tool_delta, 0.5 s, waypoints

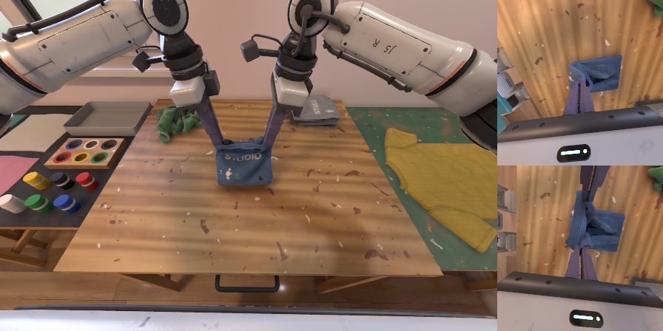R 51 312 343, -16 99 0, 1 0 100, 5. L -80 311 343, 17 98 0, 1 0 100, 3. Base. Camera 1307, 0 77 63, 100 0 0

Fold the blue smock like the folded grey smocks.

R498544514500500500502 L502545515500500500497 B500500500
